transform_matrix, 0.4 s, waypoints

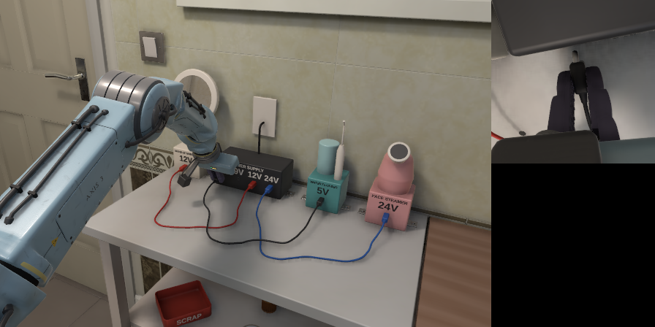R 806 134 43, 45 1 -89, 1 -100 -1, 11. Base. Camera -16 -365 522, 81 41 -42, 45 -89 2
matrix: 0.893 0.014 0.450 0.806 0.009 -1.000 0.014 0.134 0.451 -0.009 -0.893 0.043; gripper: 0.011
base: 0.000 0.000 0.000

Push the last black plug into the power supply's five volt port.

matrix: 0.893 0.015 0.451 0.811 0.009 -1.000 0.014 0.134 0.451 -0.009 -0.893 0.043; gripper: 0.000
